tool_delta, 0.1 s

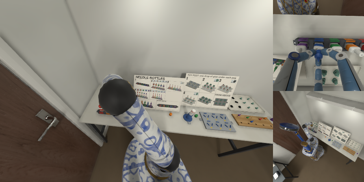R -118 628 408, 0 100 -1, -82 1 57, 17, tips 0 -16 146, 15 8 146, -14 8 146. Base. Camera 1507, 0 73 69, 100 0 0

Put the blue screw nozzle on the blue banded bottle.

R501501500500499554485t500506497i492497496m506495496 B500500500
